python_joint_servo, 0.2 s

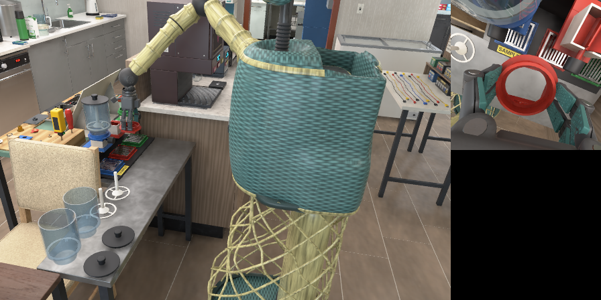R joints 131 45 17 105 -65 -44 31, 706 -411 224, 3 4 -100, 1 -100 -4, 85. Torso joints 729. Base. Camera 126 1157 952, 6 -88 -46, -99 -9 4
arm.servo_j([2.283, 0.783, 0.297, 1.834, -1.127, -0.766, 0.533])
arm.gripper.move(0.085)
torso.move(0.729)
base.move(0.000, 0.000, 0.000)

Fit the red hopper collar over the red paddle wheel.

arm.servo_j([2.268, 0.805, 0.326, 1.704, -1.059, -0.837, 0.433])
arm.gripper.move(0.075)
